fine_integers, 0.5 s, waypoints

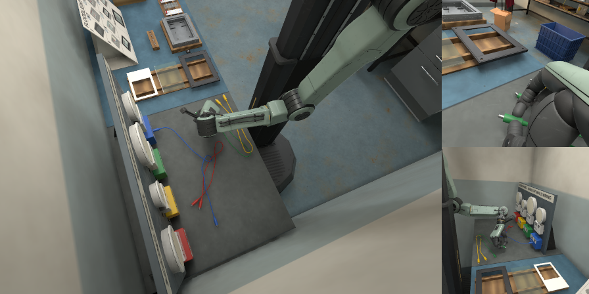R -92 -417 35, -29 -31 -90, -69 72 -3, 0, tips 22 41 128, 25 66 130, 8 52 78, -13 50 70. Base. Camera 430 -509 946, -35 15 -92, 24 97 7
-9244,-41692,3497,10139,-25348,2639,0,2246,4138,12800,2477,6598,13016,842,5241,7774,-1347,5006,6984,0,0,0

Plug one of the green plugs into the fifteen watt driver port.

1282,-47406,6506,15596,-23682,5764,0,2436,5785,11983,2790,5043,12101,842,5391,7551,-1347,5098,6781,14,0,3
